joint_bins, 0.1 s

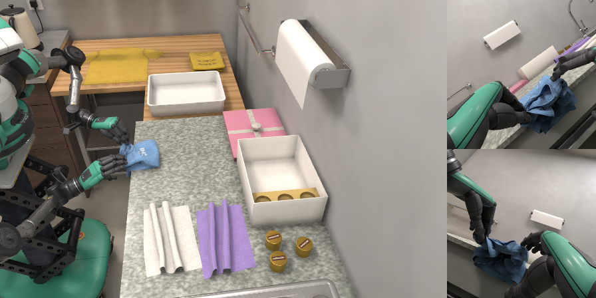R joints 43 56 -99 125 -82 -68 128, 398 -48 7, 79 45 -42, 46 3 89, 85, tips 15 -3 124, 21 97 125, 4 97 125, -12 97 121, -27 97 106. L joints 67 63 -101 143 -30 -63 98, 415 64 33, 57 -25 -78, -75 24 -62, 0, tips 18 -40 126, 16 -55 127, 3 -48 126, -12 -47 122, -28 -49 109. Torso joints 232. Base. Camera 655 -1043 890, 10 76 -64, 99 -13 0

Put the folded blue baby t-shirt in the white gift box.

127 125 127 121 120 126 135 226 128 128 128 128 128 128 128 128 128 128 128 128 128 128 128 128 128 128 128 128 128 128 0 128 128 128 128 128 128 128 128 128 128 128 128 128 128 128 128 128 128 128
